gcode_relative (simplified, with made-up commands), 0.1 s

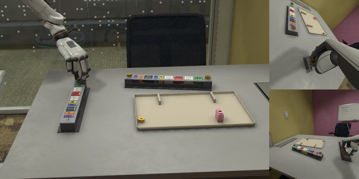R 524 136 67, 1 1 -100, 64 -77 0, 16, tips 21 47 176, 34 85 178, 9 84 177, -14 58 81, -31 59 73. Base. Camera 624 -1525 741, 9 91 -41, 99 -11 -2

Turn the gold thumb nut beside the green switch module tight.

G91 G1 X-0.2 Y0.1 Z-0.3 A-0.1 B0.0 C-11.5 S0.5
M100 (thumb) 0.0 1.2 -0.9
